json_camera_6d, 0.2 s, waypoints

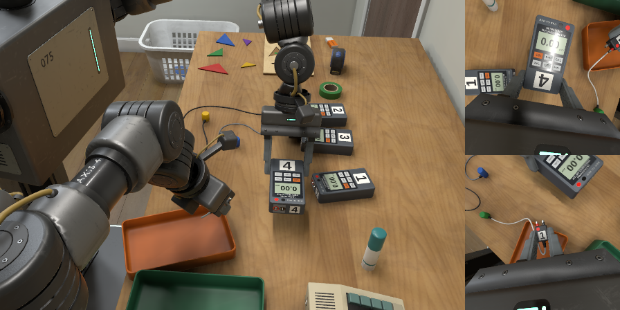R -26 89 795, 32 42 85, 76 43 -49, 21. L 108 27 870, -3 94 34, -100 -5 6, 65. Camera 686, 0 -75 -66
{"right": {"position": [-0.026, 0.089, 0.795], "rotation": [0.573, -0.800, 0.178, 0.755, 0.431, -0.494], "gripper": 0.021}, "left": {"position": [0.108, 0.027, 0.870], "rotation": [-0.079, 0.336, -0.939, -0.996, -0.054, 0.064], "gripper": 0.065}}

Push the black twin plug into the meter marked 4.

{"right": {"position": [-0.026, 0.088, 0.795], "rotation": [0.573, -0.800, 0.178, 0.755, 0.431, -0.494], "gripper": 0.000}, "left": {"position": [0.104, 0.023, 0.872], "rotation": [-0.235, 0.314, -0.920, -0.968, -0.164, 0.191], "gripper": 0.055}}
